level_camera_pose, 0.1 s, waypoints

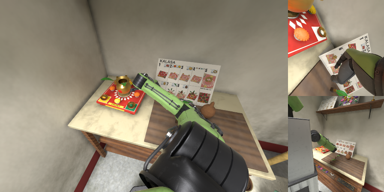R 89 534 560, 52 85 -9, 18 -1 98, 14, tips 15 26 124, 15 67 125, 7 43 74, -10 40 66. Base. Head -50 45. Camera 1410, 0 71 71, 100 0 0
R522633390552585491518499598014t500500500i500500500m500500500r500500500 B500500500 E500500

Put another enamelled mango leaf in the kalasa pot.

R522633390552585492517499599014i499501500 B500500396 E501500
